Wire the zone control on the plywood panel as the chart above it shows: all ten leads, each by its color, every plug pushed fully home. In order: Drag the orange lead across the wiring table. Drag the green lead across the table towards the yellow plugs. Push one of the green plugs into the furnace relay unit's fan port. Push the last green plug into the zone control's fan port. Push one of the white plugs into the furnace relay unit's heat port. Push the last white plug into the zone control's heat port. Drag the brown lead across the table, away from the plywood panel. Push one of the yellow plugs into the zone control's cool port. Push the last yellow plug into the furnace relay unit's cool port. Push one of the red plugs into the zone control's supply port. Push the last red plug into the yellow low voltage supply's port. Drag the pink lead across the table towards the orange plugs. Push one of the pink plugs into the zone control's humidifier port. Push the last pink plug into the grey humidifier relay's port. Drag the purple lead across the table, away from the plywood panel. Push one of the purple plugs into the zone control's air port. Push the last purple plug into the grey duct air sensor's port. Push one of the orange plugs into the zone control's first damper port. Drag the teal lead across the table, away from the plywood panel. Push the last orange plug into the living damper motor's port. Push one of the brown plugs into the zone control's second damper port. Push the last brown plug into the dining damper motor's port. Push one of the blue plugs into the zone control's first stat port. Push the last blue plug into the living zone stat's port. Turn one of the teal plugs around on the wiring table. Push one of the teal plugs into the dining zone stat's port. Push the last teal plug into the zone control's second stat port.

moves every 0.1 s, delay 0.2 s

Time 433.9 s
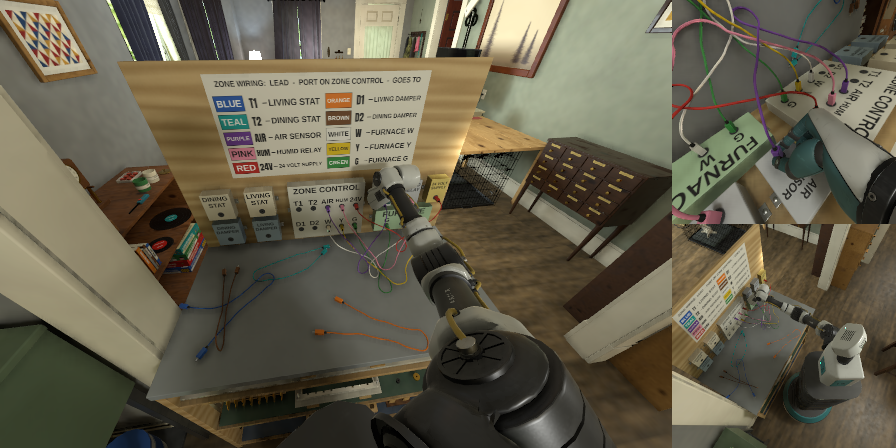C540 R547629435529561574414551492003t515531625i517552626m506545562r490543555l478542550e556598326 E462539

hold
hold
R499498501t501515496i502486495
R499498499t499500500i500501500
R500498497500500500500t500498500i500502500
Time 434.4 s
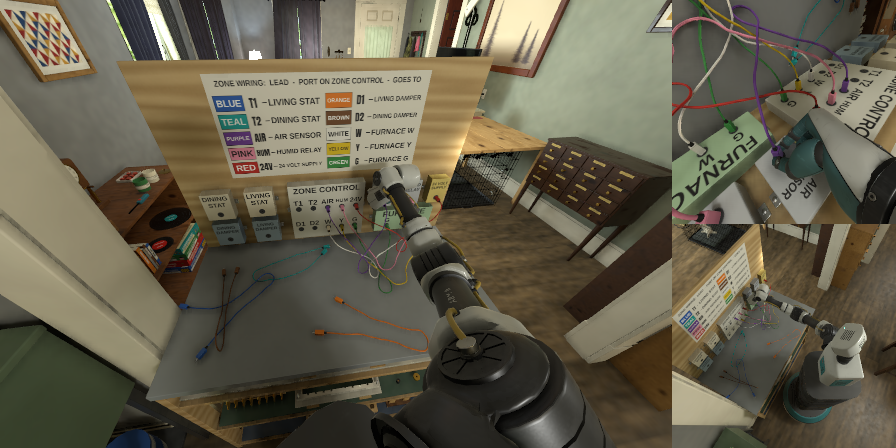C540 R547629435529561574414551492003t515531625i517552626m506545562r490543555l478542550e556598326 E462539

R500497496t500496499i500504500
R501493493t501492499i498517500m500499503r500499502l500499501
R501488490501501500500t501489499i498522498m500499506r500496504l501498505
R500482483t500495500i498517498m500500505r500499505l500499504
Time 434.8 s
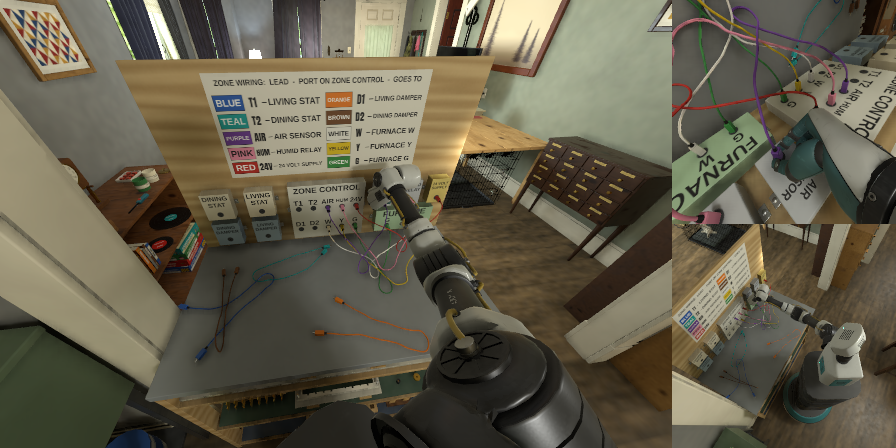C540 R547629433529561574414551492008t515527625i517554626m506545563r490543556l478542550e558598324 E462539

R496480476t500502500i500505499m500500504r500499503l501498504
R489479467499498500500t500505500i500498500m500500505r500501504l500499504
R482481460496495500500i500496500m500499504l501499504
R475484455493490500500m500499504r500501503
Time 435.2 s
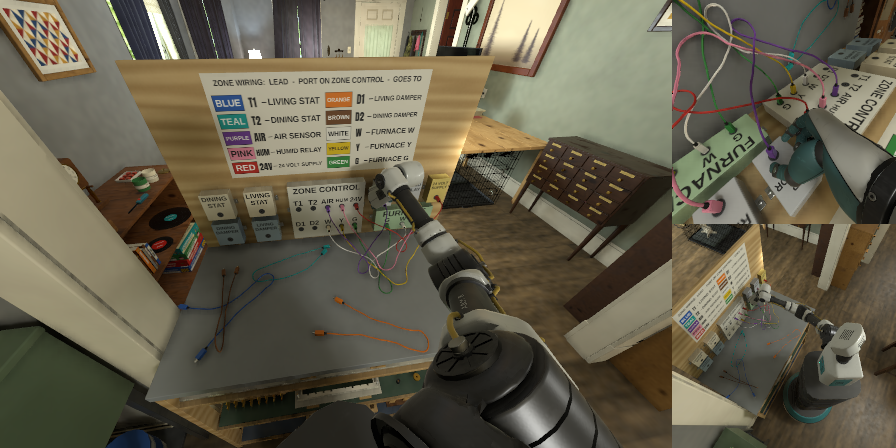C540 R547623427530560574414551494022t515521625i515572625m506544569r490541561l479539556e565599320 E462539

R471489454490486500500m500500502r500500502
R469497455489483500500m500500502l500500501
R469506458489482500500r500499501
R470516461490481501500r500499501
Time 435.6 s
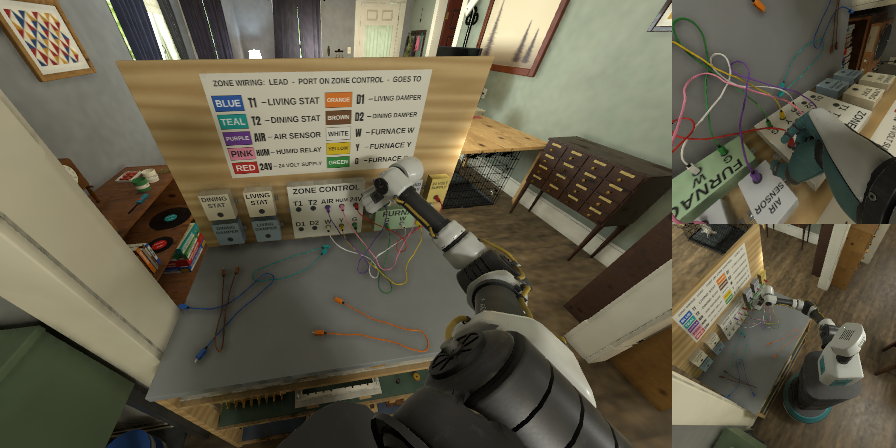C540 R537618411520566572416550478018t515524624i515570625m506543573r490541565l479539559e578595316 E462539

R471523463491481502500
R472528463491480503500
R473529464492481504500
R474531462492481505500
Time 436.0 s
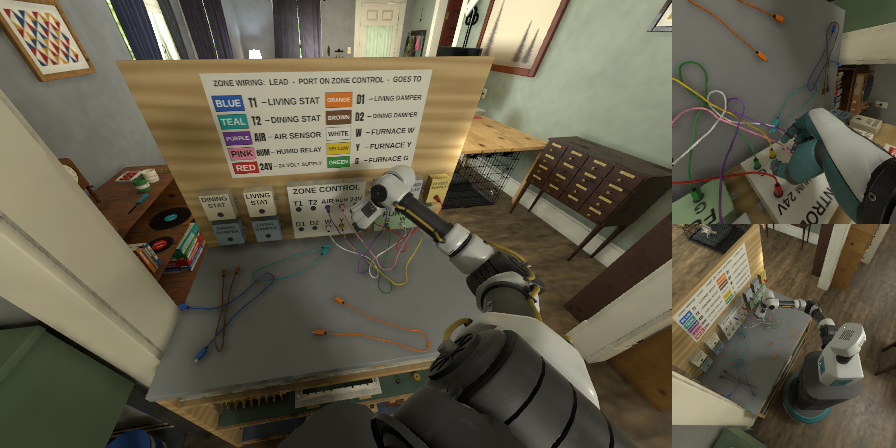C540 R525625396503575566424545453017t515524624i515570625m506543574r490540566l479539560e581594313 E462539

R476531462492481505500
R478530461492481505500
R479529460492481506500
R481528459492482506500
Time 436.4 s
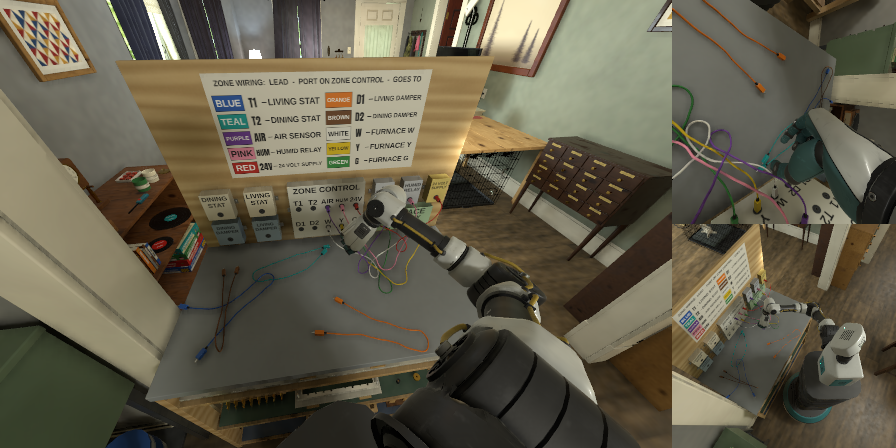C540 R515638382483581557437535431017t515524624i515570625m506543574r490540566l479539560e582598310 E462539

R482527458493482507500
R484527456493482507500
R485526456493482507500
R486524455493482508500
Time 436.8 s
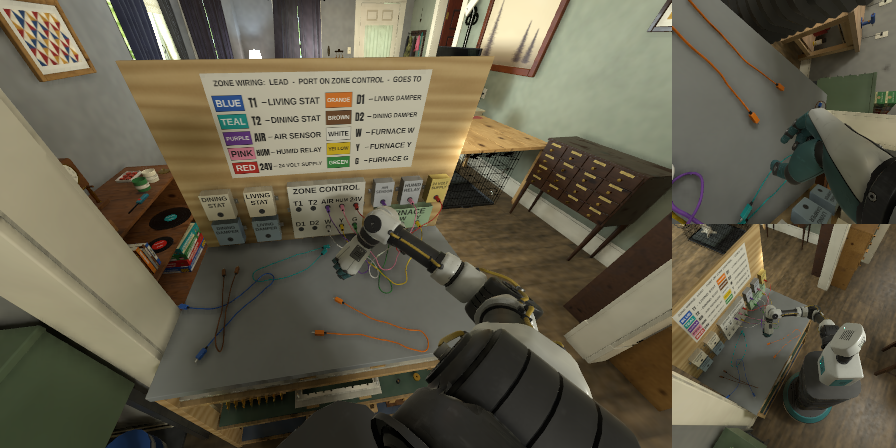C540 R507649366464583542453523415017t515524624i515570625m506543574r490540566l479539560e581604306 E462539

R487523455493482509500
R489522454494482509500
R490520455494483509500
R492517457494484508500
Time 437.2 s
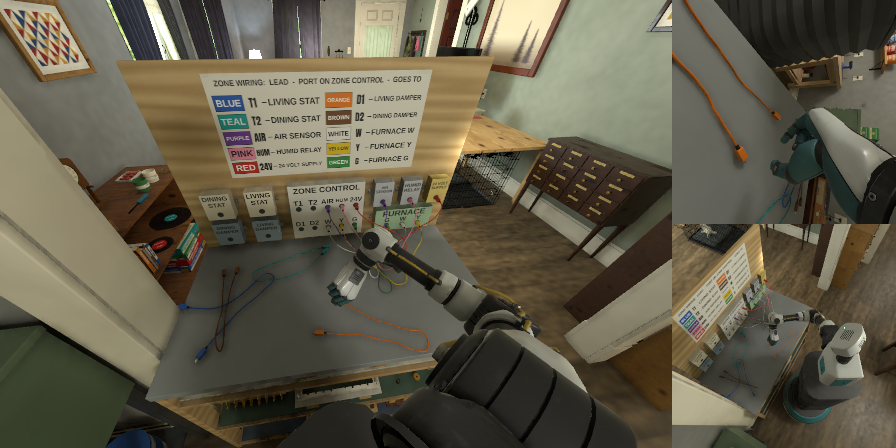C540 R502659349447581525473511404017t515524624i515570625m506543574r490540566l479539560e580610300 E462539

R493512463495486508500
R495509471496489506500
R496505478497492505500
R498503487
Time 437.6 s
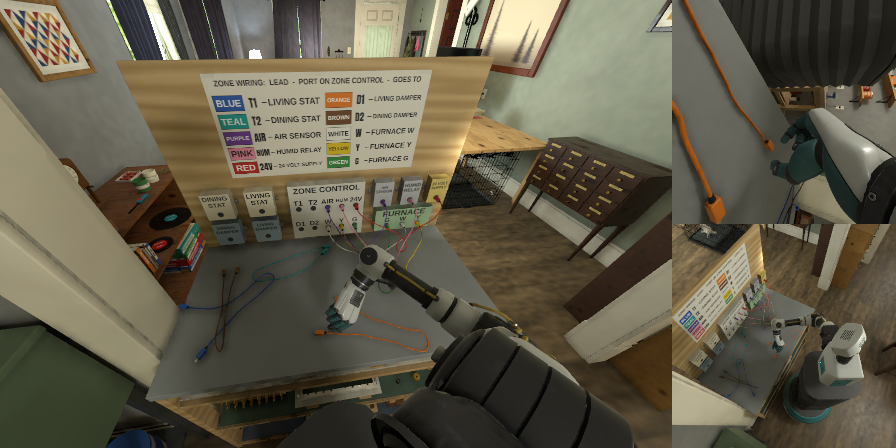C540 R498665333435575507492503400017t515524624i515570625m506543574r490540566l479539560e578616294 E462539

hold
hold
R499498500
hold
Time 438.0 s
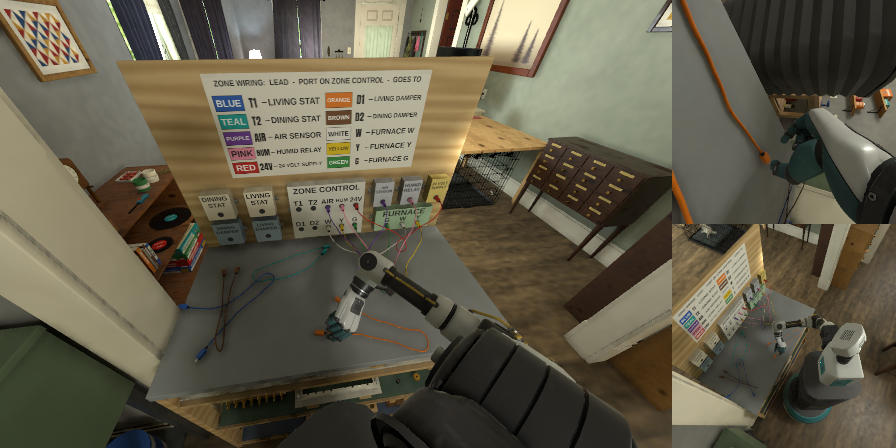C540 R498666328432573502497500400017t515524624i515570625m506543574r490540566l479539560e578618291 E462539

hold
hold
hold
R499500500
R499500501
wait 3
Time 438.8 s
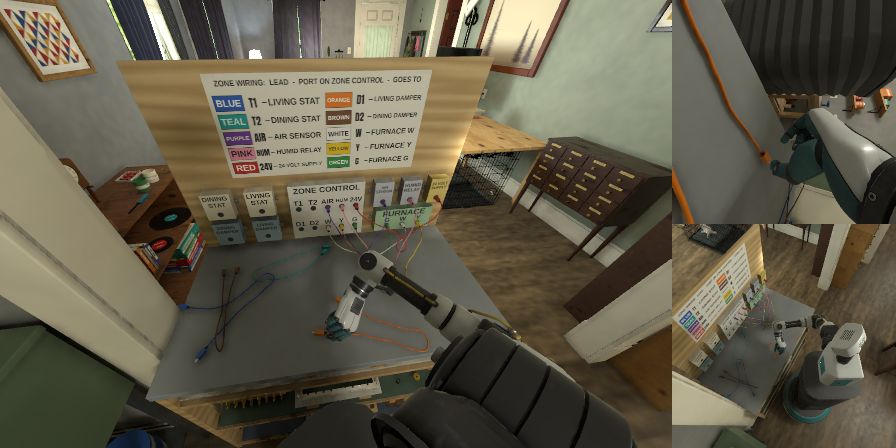C540 R498666328432573502497500400017t515524624i515570625m506543574r490540566l479539560e577619292 E462539

R493503500499500500500
R488508501
R483511501
R484511502
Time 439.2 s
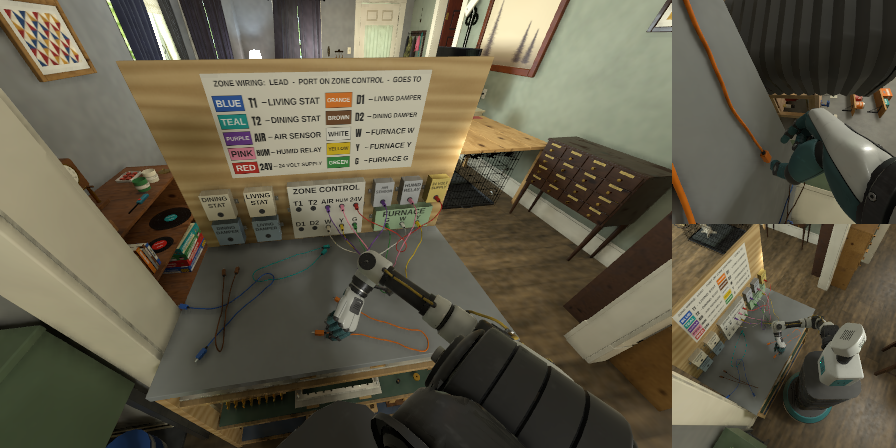C540 R496667329432573502497500400017t515524624i515570625m506543574r490540566l479539560e576619291 E462539

R486512501
R490512501
R494511499
R497508499
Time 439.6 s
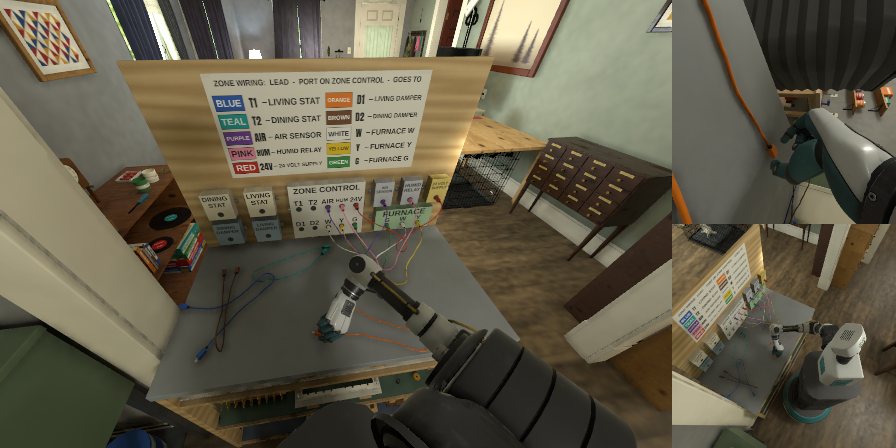C540 R491672329432573502497499400017t515524624i515570625m506543574r490540566l479539560e567626290 E462539

R498504499
R499502500
hold
hold
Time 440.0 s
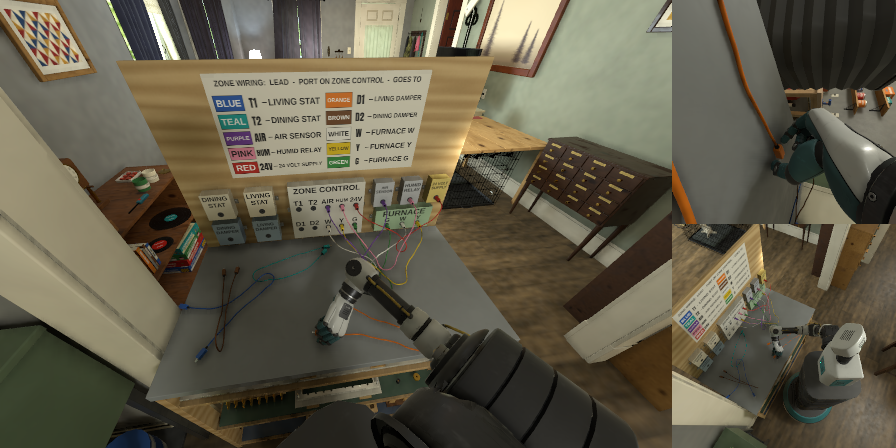C540 R490675329432573502497499400017t514524624i515570625m506543574r490540566l479539560e564628288 E462539

hold
hold
Rt502500500
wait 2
Rt501504500i500496500
hold
Rt501505500i500496500
Rt501504500i500495500
Rt501504500
Rt501504500i501494500
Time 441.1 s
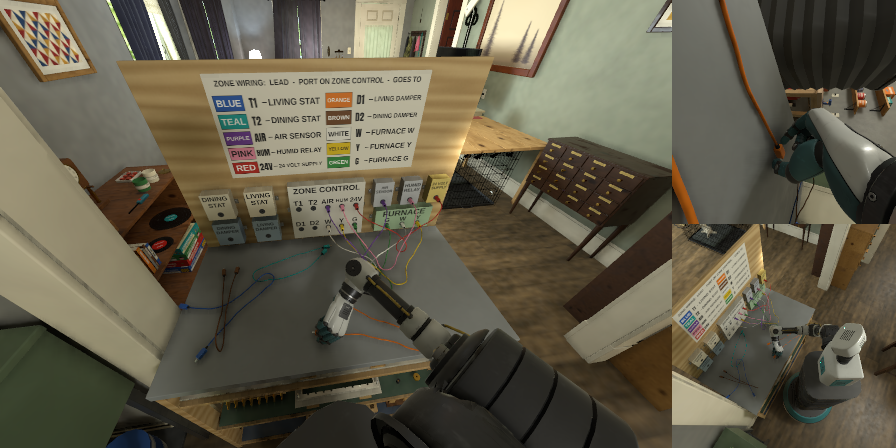C540 R490675330432573502497500400013t514527624i515568625m506543574r490540566l479539560e563628288 E462539

Rt501504500i501493500
Rt501504500i501492499
Rt501504500i501491499
Rt500504500i501491499
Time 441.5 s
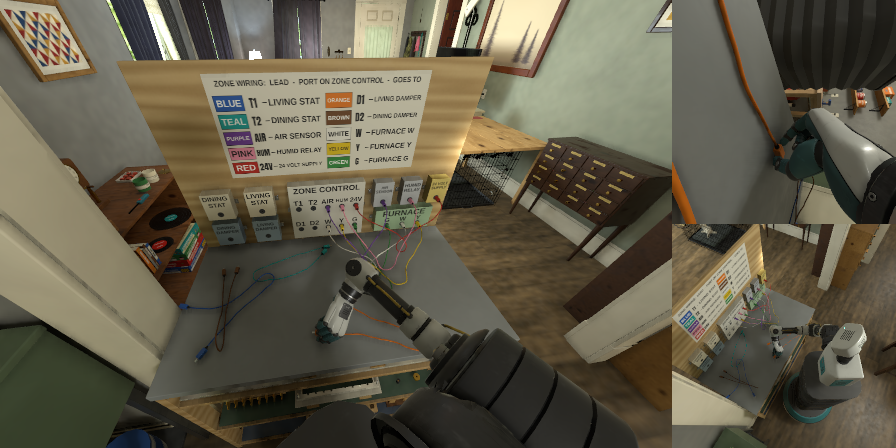C540 R490675329432573501497499400008t514532624i515565626m506543574r490540566l479539560e563628289 E462539

Rt500504500
Rt501500500
Rt501507497i502489496m500500499l500500499
Rt502515494i503482493m500500497r500500497l501500497
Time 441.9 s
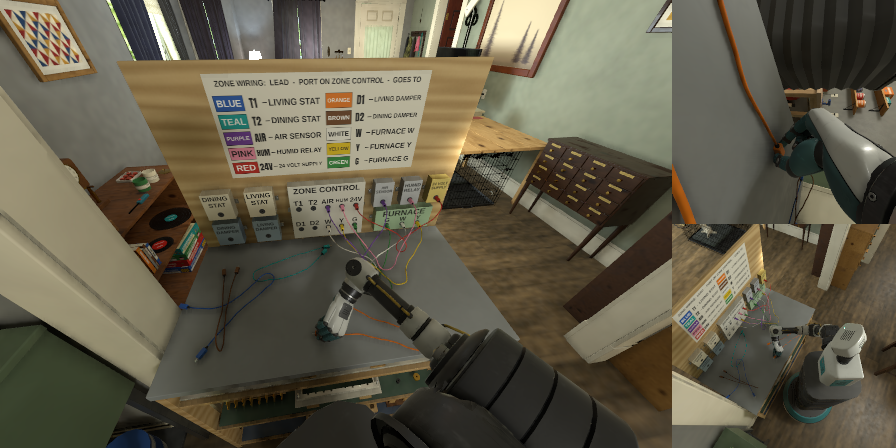C540 R490675329432573501497499400002t515535625i515561627m506543574r490540566l479539560e564628289 E462539

Rt502520492i504478491
Rt502519493m500500497r500500497l501501497
R501496501i504478491m500500497r500500497l501500497
R503487501m500500497l500500498
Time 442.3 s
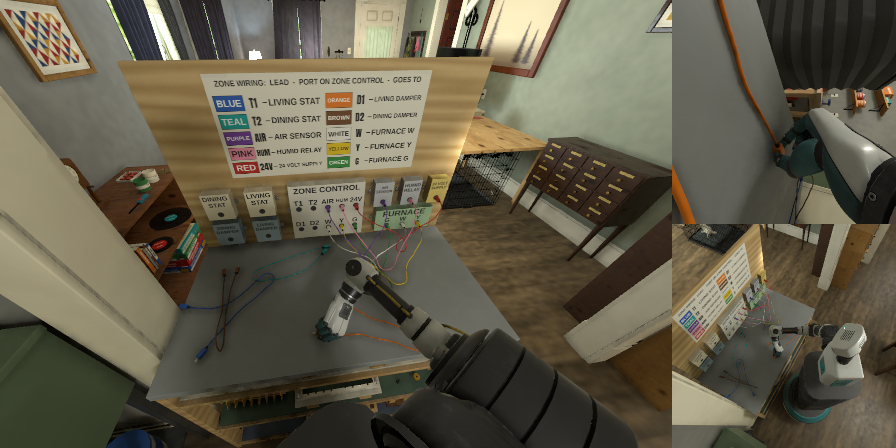C540 R490675329432573501497499400000t515537624i516559626m506544572r490540563l479539557e564628289 E462539

R500478506501502499500t501515495i503482493m500500497r500500497l500500498
R494473513501506498500t501510497i502488496m500500497l500500498
R486475522502512496500t501508498i502490497m500500497r500501497l500501498
R479481529504516495500m500500497l500501498
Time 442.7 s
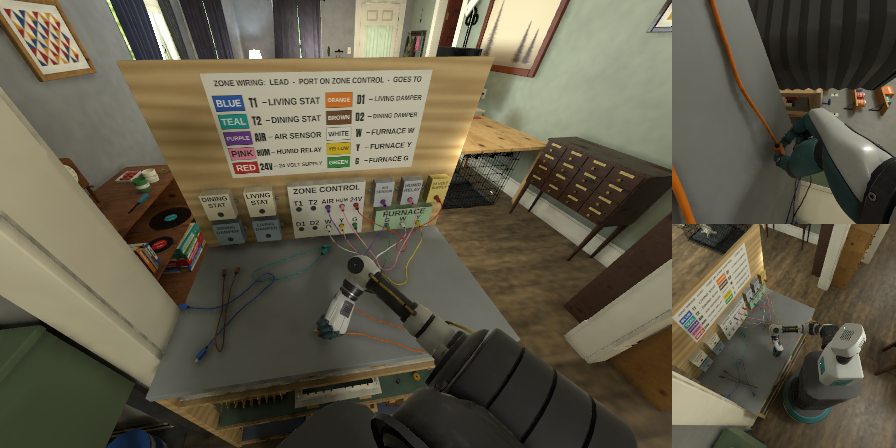C540 R491671330432573502496500400000t515536624i516558626m506544568r490540560l479539554e566626290 E462539

R475487533505519494500m500500497
R474490535505520494500r499501499l500501499
R476489534505521495500t501511496i501488496m500501498r499501499
R479486533505521496500t502513496i502486495l500501499
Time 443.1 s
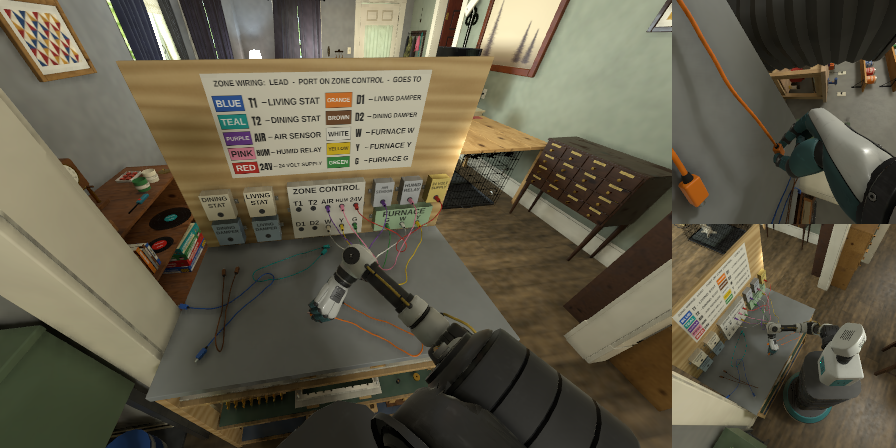C540 R485664341439577517478504403001t515535624i516559626m506544565r491541557l479540552e562626293 E462539

R481483532505521496500t502515495i502484494r500501499
R482481532505521497500t502517494i503482493
R482480532505521497500t502519493i503480492
R483480531504521498500i504480492
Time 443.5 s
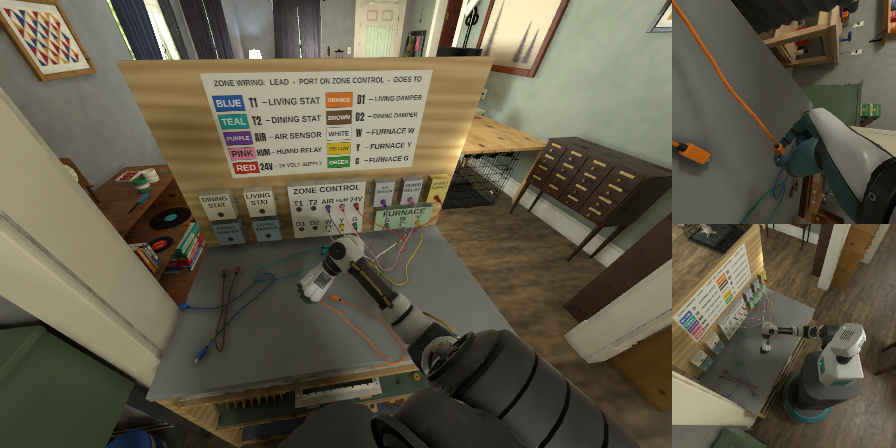C540 R477660355451579537453512412001t515536624i516558626m507545563r490542556l478541551e552629295 E462539

R484479530504521498500
R486479530504522498500r500501500
R487478530505521498500
R488478529505521498500t504519493i499480491
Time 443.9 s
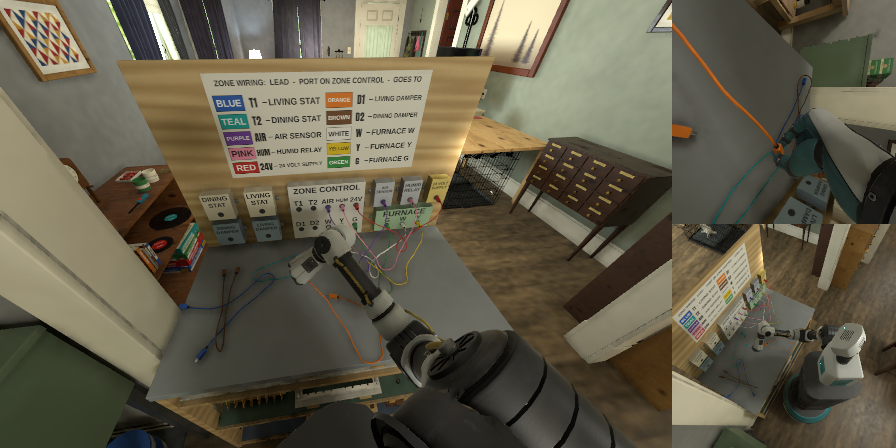C540 R472653368466578552432517429000t515536624i519558626m507545563r490543556l478541551e542630297 E462539

R488477528504521499500
R489477527504521499500t507519493
R490476526504521499500
R490476526505522499500
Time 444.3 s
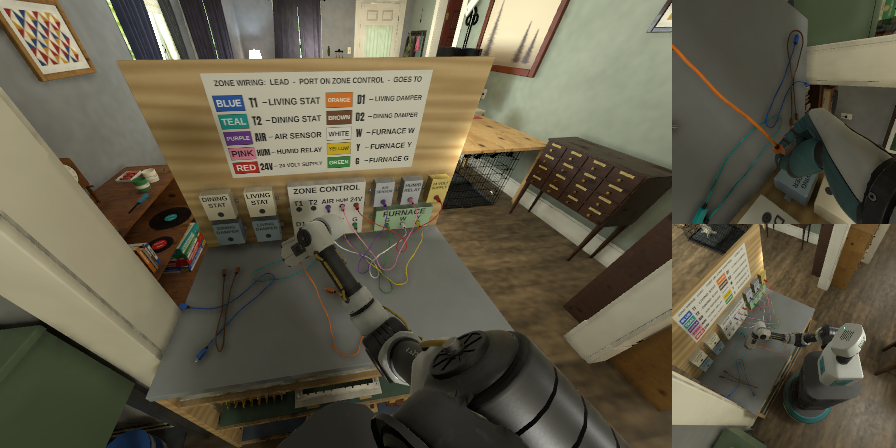C540 R468645380484576563415522452000t514536624i516558626m507545563r490543556l478541551e529629299 E462539

R492484528504520499500
R495499534504515499500t501520492i504481492
R500516539503509499500
R503530541
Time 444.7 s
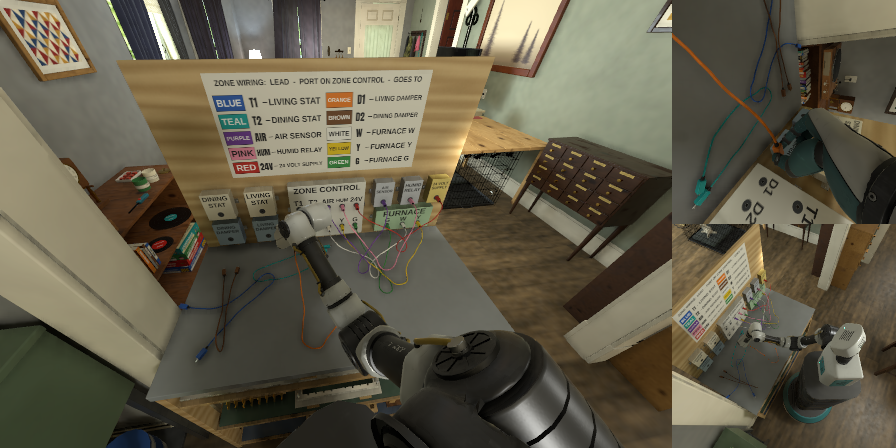C540 R465637391503573569406525478001t518536624i516558626m507545563r490543556l478541551e516625301 E462539

R505534536
R505532530i499479491
R504524523
R503518516t505518493
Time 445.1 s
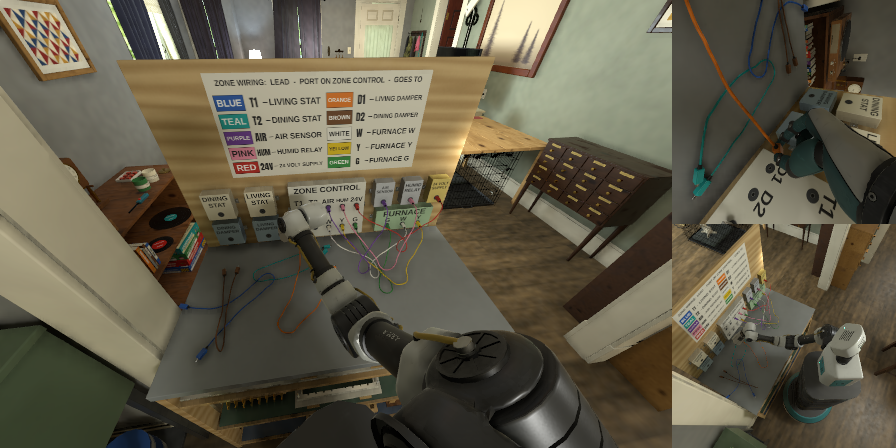C540 R466647406510571569404526486000t515537624i521558626m507545563r490543556l478541551e514620307 E462539

R502510509
R502504503500500500500
Rt505513495i498485494
Rt505508498i498490497
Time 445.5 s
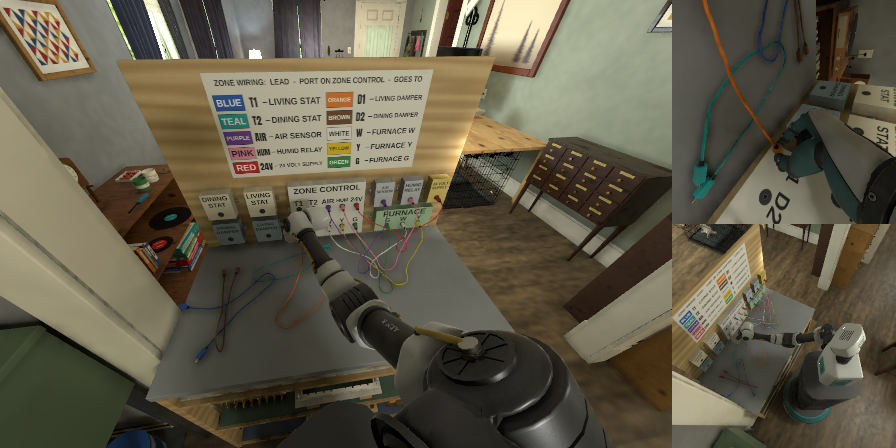C540 R467655413509571570404526486000t515537624i520558626m507545563r490543556l478541551e513615312 E462539

hold
Rt501509497i501491497
hold
hold
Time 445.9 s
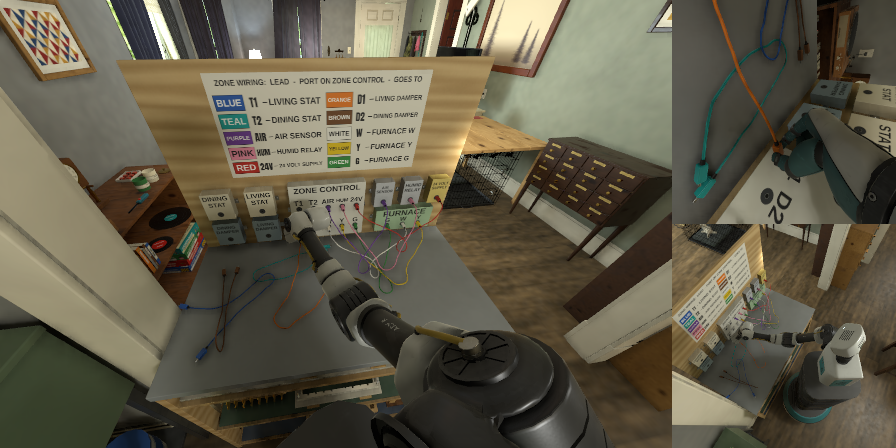C540 R467655414509571569404526486001t519535624i516558626m507545563r490543556l478541551e512615312 E462539

hold
hold
hold
Rt499509497
R500497498
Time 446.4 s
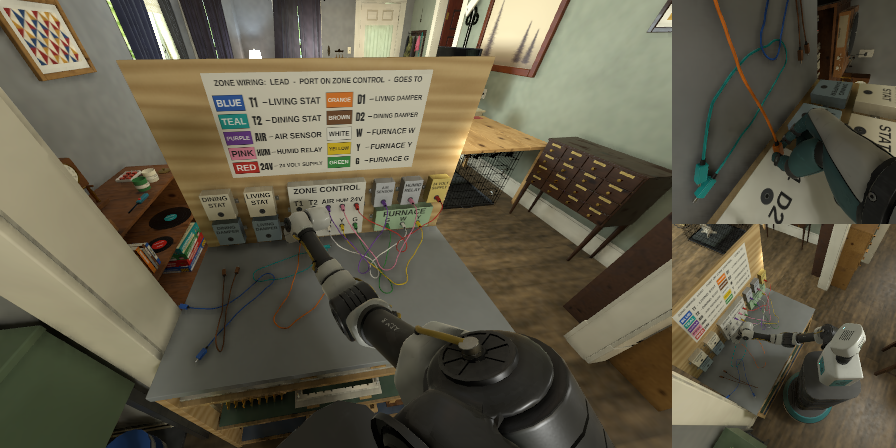C540 R467655414509571570404526486001t518535624i516559626m507545563r490543556l478541551e513615312 E462539

hold
hold
hold
hold
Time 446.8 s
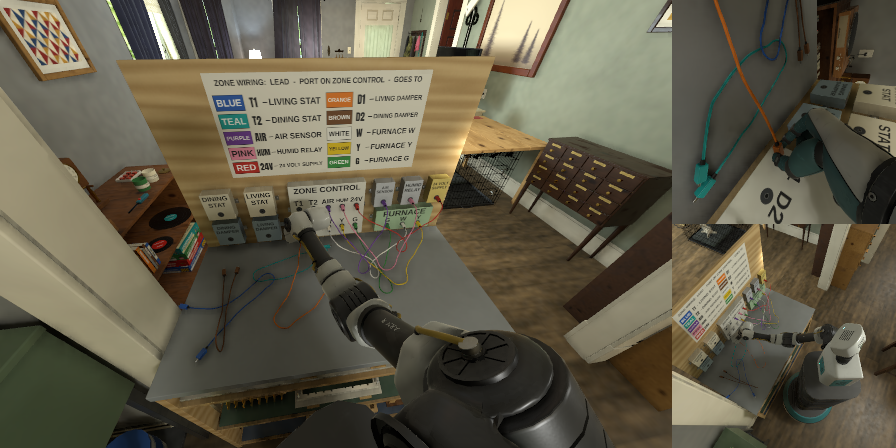C540 R467655414509571569404526486001t518535624i516559626m507545563r490543556l478541551e513615312 E462539

Rt499509498
R500498499t499510497i502489496
R500497502499497500500t499511497i502488496
R501496506498494500500
R501495509498492500500
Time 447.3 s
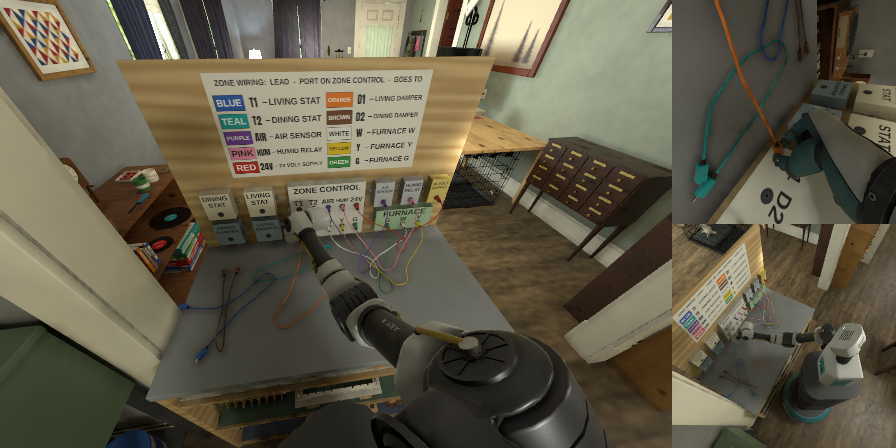C540 R467655414509571569404526486001t516535624i516558626m507545563r490543556l478541551e513615312 E462539

R501496509498492500500
R500496507
R500497506499498500500
R499498505
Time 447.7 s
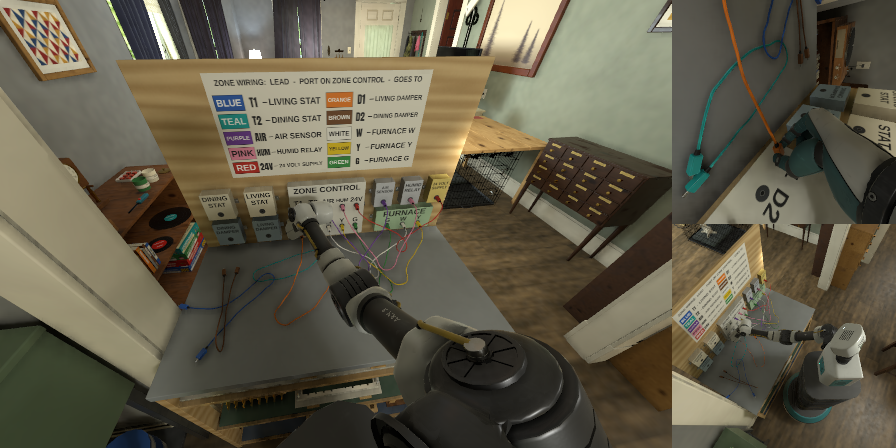C540 R468654418503573568406526476001t516535624i516558626m507545563r490543556l478541551e512610317 E462539

R499497506
R499497505500499500500
R499497505500498500500
R499497505500497500500t499514495i502486495
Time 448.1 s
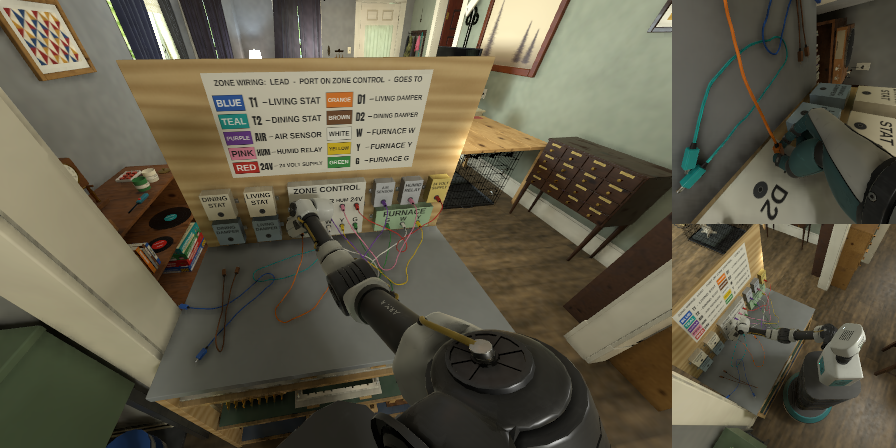C540 R467654420502574567406525475001t516535624i516558626m507545563r490543556l478541551e511605320 E462539

R499496506500497500500t499516494i503484494
R500496506500498500500t498518493i503481493
R500497505500498500500t499520492i504479491
R500497505t498521492i504476490
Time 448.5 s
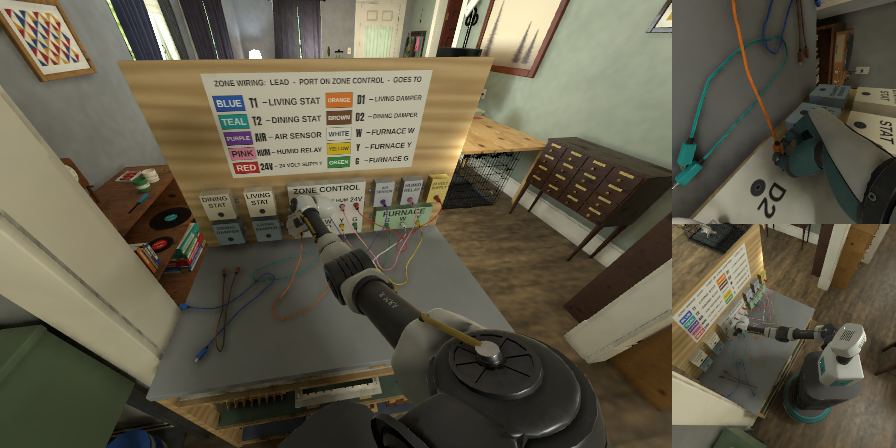C540 R467654422500574567408525472000t518536624i516558626m507545563r490543556l478541551e509600324 E462539

Rt498522491i504475489
hold
hold
hold
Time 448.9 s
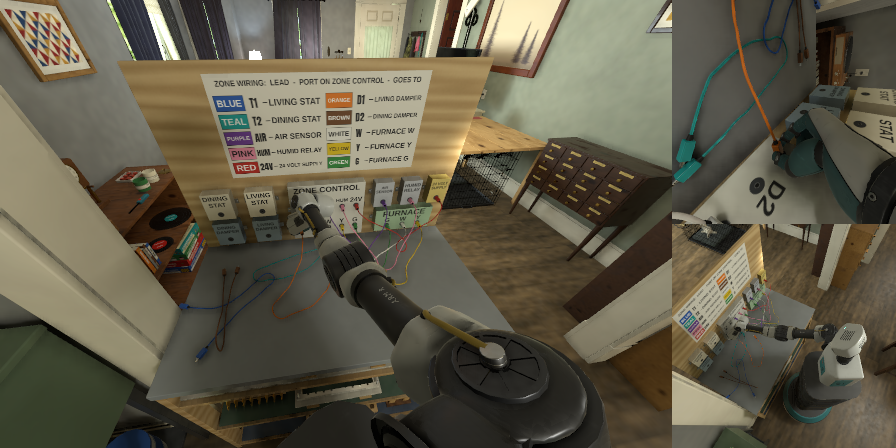C540 R467654423499575566408525470000t519537624i518559626m507545563r490543556l478541551e508597326 E462539

hold
hold
hold
R500498504t497521491
R500498505
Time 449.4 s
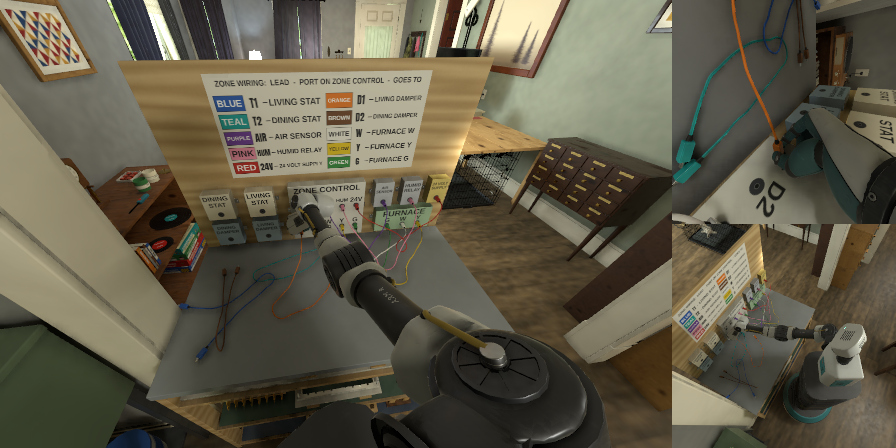C540 R467654423499575566408525470000t518537624i516559626m507545563r490543556l478541551e508597326 E462539

R500497506
R500497506
R500497506
hold
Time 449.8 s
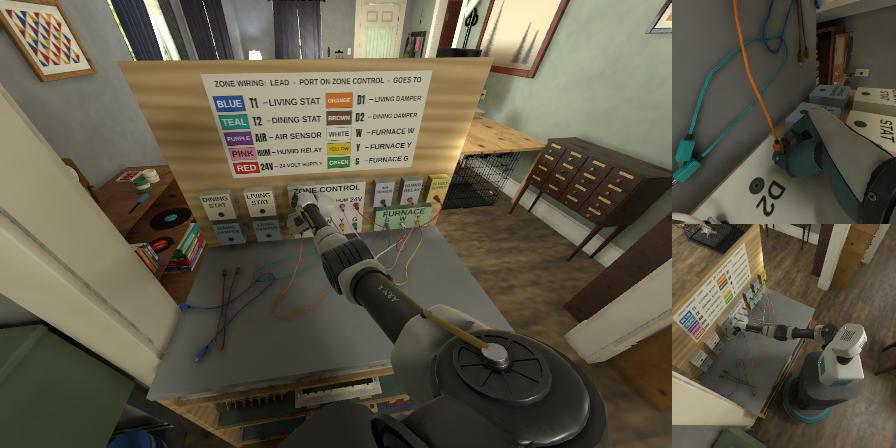C540 R467654424499575566408525470000t518537623i516559626m507545563r490543556l478541551e508595327 E462539

Rt496521491i504474488
hold
hold
hold
R500497502t498511496i502486495
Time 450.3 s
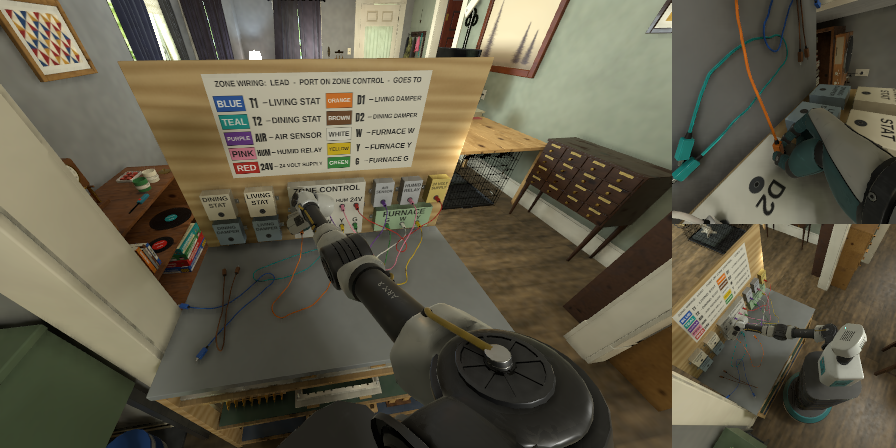C540 R467654424499575566408525470000t518537623i517559626m507545563r490543556l478541551e507592328 E462539

R500497500500500500500t500499500i500499500
R500498498t500498500i500502500
R500498497t499496500i499504500
R500497496t498490500i499510499m500500502r500499502l500499501
R499494496t497487500i499510499m500497504r500500504l501498505
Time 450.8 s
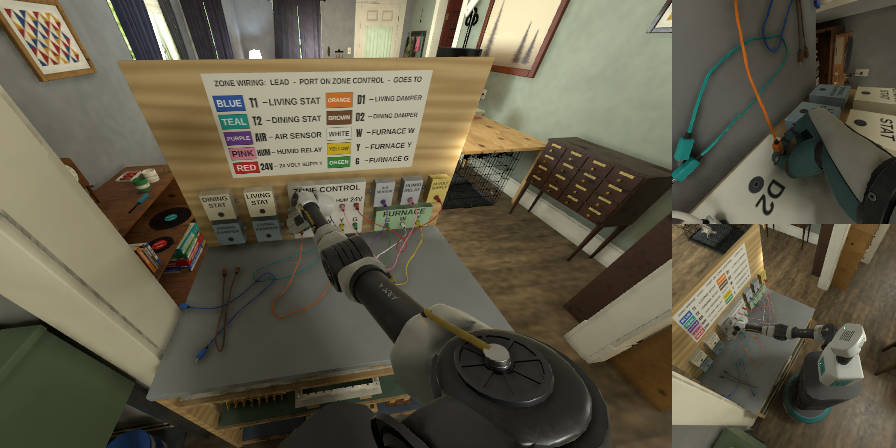C540 R467654424499575566408525470002t519535624i517561626m507545563r490543556l478541551e508594326 E462539

R498491494t496487501i499506500m500500505r500499504l500499504
R498490492t495489501i499501500m500500506l500499503
R498488489m500500506r500497504l500500503
R498487485m500500502l500500503
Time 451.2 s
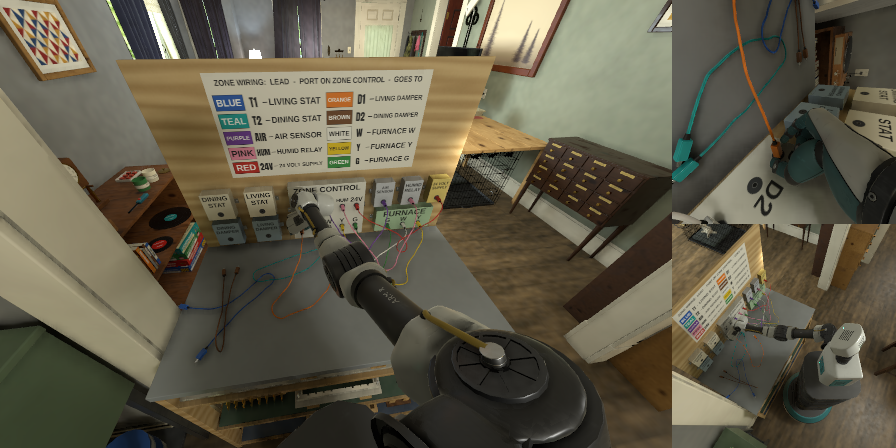C540 R467653423499575566408525470017t517524624i516570625m507543567r490543560l479540554e509597324 E462539

R498484481t500504500m500500502r500499504l500501503
R499483477t501506500m500500502r500500502l501500502
R500481475r500500502
R500480472t501503500m500500502r500500501
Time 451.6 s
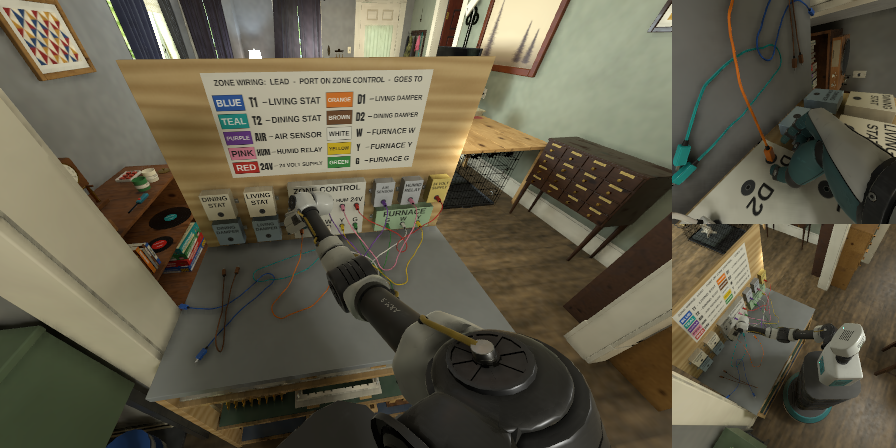C540 R466649418499575566408525470023t513519624i515570626m507544571r490540564l478540558e511605320 E462539

R501476471l500499501
R501472470
R501471472
R500473475
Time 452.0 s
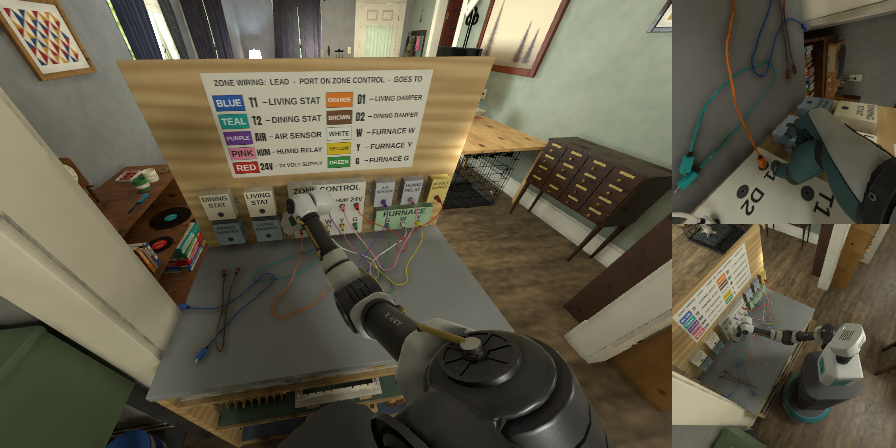C540 R466641408499575566408525470017t515524624i515570626m507543574r490540566l479539559e515614314 E462539

R500482484
hold
hold
hold
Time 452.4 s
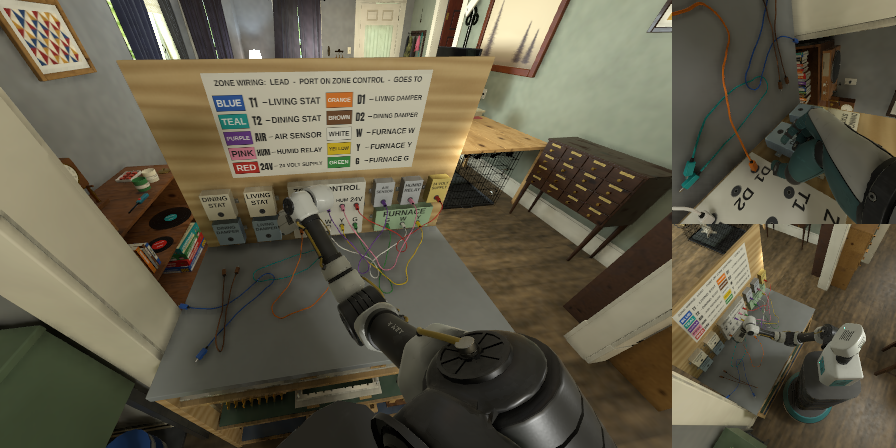C540 R466632400499575566408525470017t515524624i515570626m507543574r490540566l479539560e517618311 E462539

hold
R500497498
hold
Re500506503
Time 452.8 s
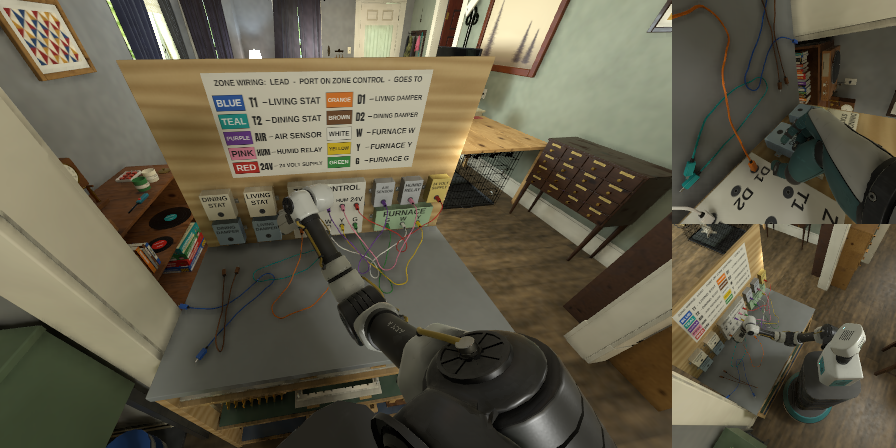C540 R466632399499575566408525470017t515524624i515570626m507543574r490540566l479539560e517618311 E462539

Re499510505
Re498514506
Re498513507
Re498511506
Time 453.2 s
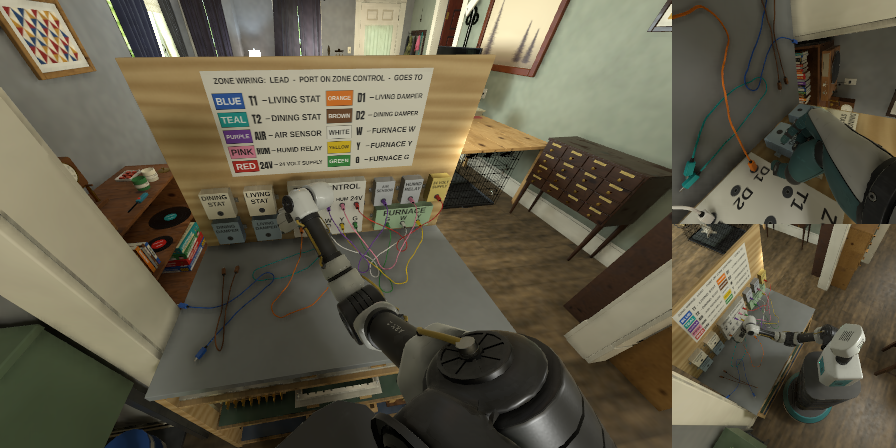C540 R467630399499575566408525470017t515524624i515570626m507543574r490540566l479539560e517617311 E462539

R500498498e499509505
hold
hold
hold
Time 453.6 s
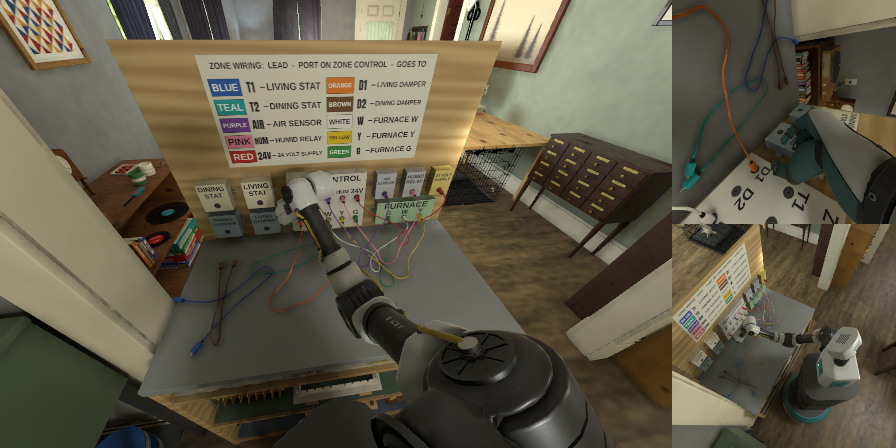C540 R467623399499575566408525470017t515524624i515570626m507543574r490540566l479539560e516615313 E462539

hold
hold
R499499499
R496499498500501501500
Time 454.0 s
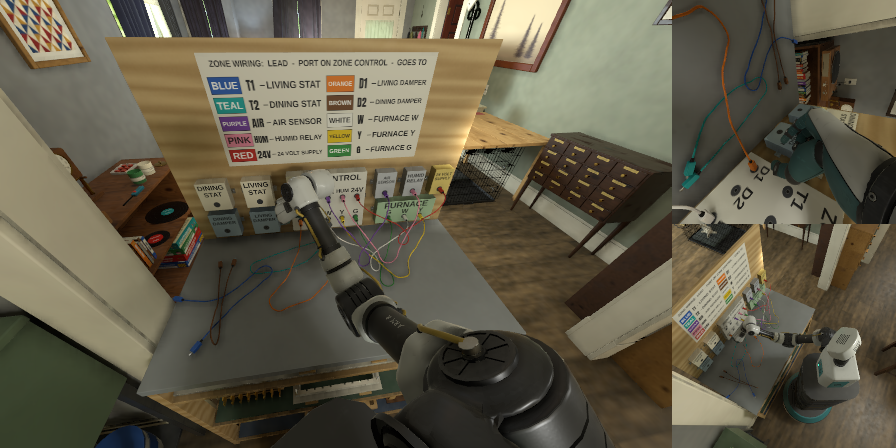C540 R467622399499575566408525470017t515524624i515570626m507543574r490540566l479539560e516615313 E462539

R484500495497505503500
R473503492494510505500
R464508492491514506500
R462513493489516506500
